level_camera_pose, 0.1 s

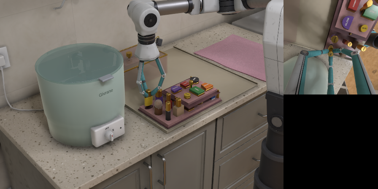R -5 793 1339, 0 100 0, 45 0 -89, 13, tips 0 -14 198, 12 6 198, -10 6 198. Base. Camera 879, -2 51 86, 100 4 0
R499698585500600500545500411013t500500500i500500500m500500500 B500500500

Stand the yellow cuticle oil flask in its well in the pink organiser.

R499698585500600500545500411000t500516495i479486490m519487491
